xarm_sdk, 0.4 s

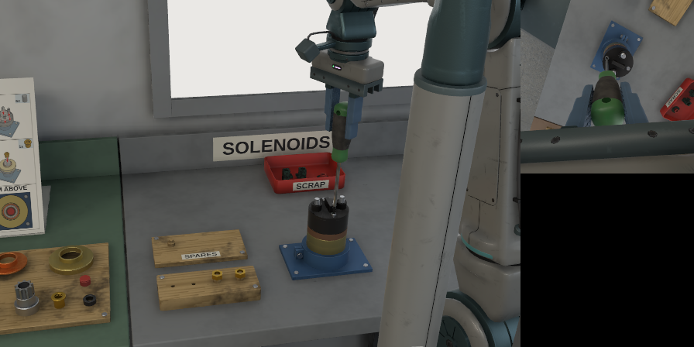R 460 118 281, 0 0 -100, 77 64 0, 31. Base. Camera -546 326 730, 88 -7 -47, -6 -100 3
arm.set_servo_cartesian([460.0, 117.7, 281.0, -179.9, -0.2, 129.5])
arm.set_gripper_position(243)
base.move(0.0, 0.0, 0.0)

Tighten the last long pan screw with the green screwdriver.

arm.set_servo_cartesian([459.7, 117.6, 276.3, -180.0, -0.1, 105.4])
arm.set_gripper_position(168)
